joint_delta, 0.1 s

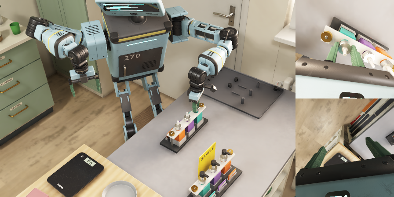R joints 9 125 25 116 123 -80 35, 402 -362 324, 0 0 -100, 0 100 0, 110. L joints 119 38 -104 101 -88 78 110, 506 177 130, 0 -1 -100, 74 -67 1, 33. Torso joints 428. Base. Camera 1808 -424 1362, -75 20 -63, 30 95 -6

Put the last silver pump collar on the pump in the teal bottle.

R499500500499500500500500 L501501496502498494216467 B500500500
